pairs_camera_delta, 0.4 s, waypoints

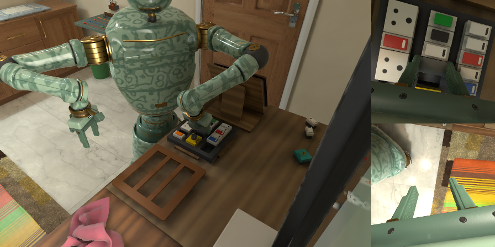R -351 56 922, 1 77 64, -27 62 -74, 57. L 72 22 1034, 27 48 83, 80 37 -47, 45. Base. Camera 740, -1 -77 -64

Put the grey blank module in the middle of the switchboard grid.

R: position x=+1 y=+0 z=+0 | L: position x=+1 y=+10 z=+9 rotation rx=+0.0 ry=-0.9 rz=+1.1 grip=-10 | base forward=+0 left=+0 turn_left=+0.0
